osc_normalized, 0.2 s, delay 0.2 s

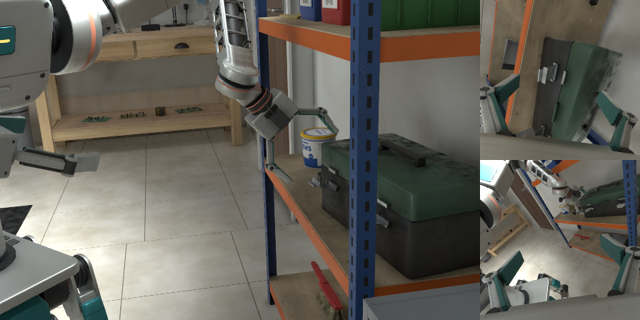R 509 -48 349, -15 95 -25, 96 8 -27, 144. L 610 548 175, 40 52 -75, 46 60 66, 144. Camera 1193 -513 551, -57 76 -30, 81 58 -5

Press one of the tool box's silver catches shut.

[0.000, 0.000, 0.000, 0.000, 0.000, 0.000, -1.00, 0.055, 0.078, -0.072, 0.000, 0.000, 0.000, -1.00]
